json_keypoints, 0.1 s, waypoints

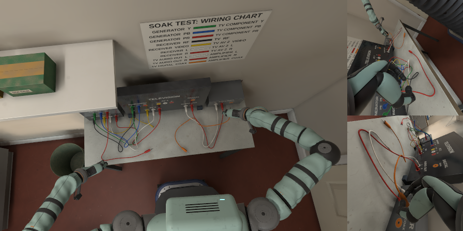R 537 -265 78, 36 -11 -93, 26 97 -1, 2, tips 15 29 90, 16 48 92, 6 37 52. L 340 400 122, 38 12 -92, -30 95 0, 8, tips 15 -25 91, 15 -54 92, 5 -37 62. Base. Camera 226 63 1218, 28 -3 -96, -11 -99 0
{"right": {"points": [493.7, -252.6, 189.0, 534.6, -275.8, 78.1, 540.2, -255.0, 77.9], "thumb": [14.9, 28.6, 90.4], "index": [15.7, 47.9, 91.6], "middle": [5.6, 37.5, 52.4]}, "left": {"points": [293.7, 385.9, 231.9, 335.3, 413.6, 122.0, 343.8, 386.6, 122.0], "thumb": [14.9, -24.5, 90.7], "index": [14.7, -54.1, 91.8], "middle": [5.4, -36.7, 62.2]}, "base": [0.0, 0.0, 0.000]}

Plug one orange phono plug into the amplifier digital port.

{"right": {"points": [498.5, -283.4, 168.7, 542.7, -297.6, 57.6, 544.5, -277.7, 57.5], "thumb": [15.1, 33.7, 88.1], "index": [16.6, 43.2, 88.7], "middle": [5.5, 37.5, 53.7]}, "left": {"points": [293.2, 387.0, 232.2, 335.4, 413.5, 122.1, 343.8, 386.6, 122.4], "thumb": [14.9, -24.4, 90.7], "index": [14.7, -53.9, 91.8], "middle": [5.4, -37.0, 62.4]}, "base": [-0.2, 0.7, 0.000]}
